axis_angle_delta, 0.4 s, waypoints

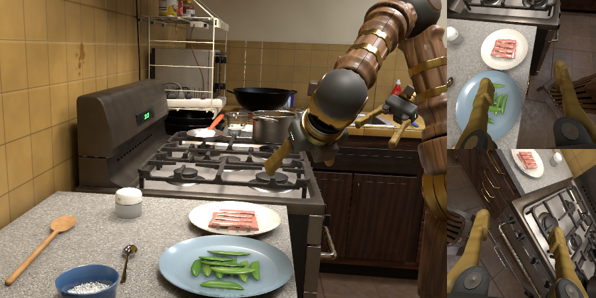R 402 -72 185, 21 76 -61, 95 -1 32, 100. L 257 403 200, 64 -38 -66, -41 -90 13, 100. Camera -274 1031 399, 75 -63 -22, -64 -77 4

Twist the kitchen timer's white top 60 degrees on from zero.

right position: 0.0 0.0 0.0
left position: 14.9 3.4 -1.5; rotation: 0.13 0.07 0.99 23.5
